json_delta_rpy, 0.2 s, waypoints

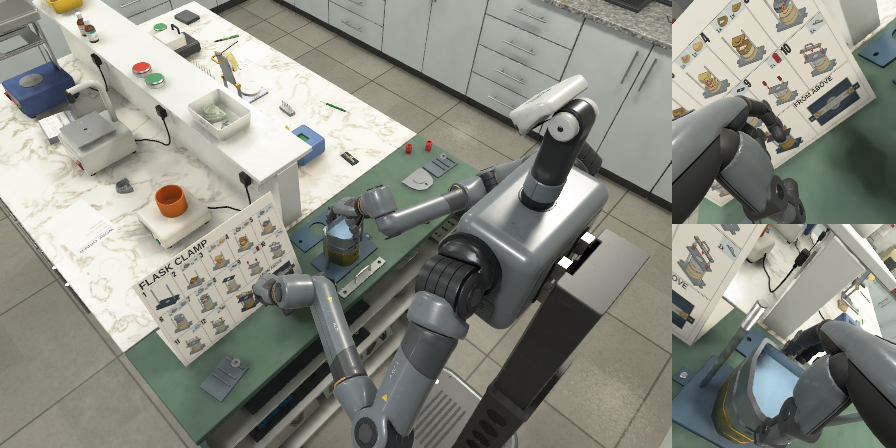R 497 54 1041, 1 -1 -100, 100 3 1, 80, tips 17 -1 124, 28 95 125, 6 96 125, -17 95 121. L 451 348 1035, 1 0 -100, -100 -2 -1, 27, tips 17 -17 108, 27 -76 109, 6 -44 75, -13 -40 67. Base. Camera -144 700 2180, 46 -44 -78, -69 -72 0

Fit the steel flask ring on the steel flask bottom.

{"right": {"position": {"x": -0.3, "y": 0.5, "z": -8.1}, "rotation": {"roll": 0.9, "pitch": 0.0, "yaw": 0.0}, "grip": 0.68, "thumb": {"thumb_x": 0.8, "thumb_y": 26.8, "thumb_z": -0.8}, "index": {"index_x": -0.9, "index_y": -13.9, "index_z": 1.7}, "middle": {"middle_x": 0.0, "middle_y": -7.8, "middle_z": 0.0}, "ring": {"ring_x": 0.0, "ring_y": -4.9, "ring_z": 0.5}}, "left": {"position": {"x": 0.5, "y": 0.6, "z": -0.2}, "rotation": {"roll": 0.1, "pitch": -0.2, "yaw": -0.1}, "thumb": {"thumb_x": 0.1, "thumb_y": 0.3, "thumb_z": 0.1}, "index": {"index_x": 0.0, "index_y": -0.1, "index_z": 0.0}, "middle": {"middle_x": 0.0, "middle_y": -0.8, "middle_z": 0.2}, "ring": {"ring_x": 0.0, "ring_y": 0.0, "ring_z": 0.5}}, "base": {"forward": 0.0, "left": 0.0, "turn_left": -0.1}}
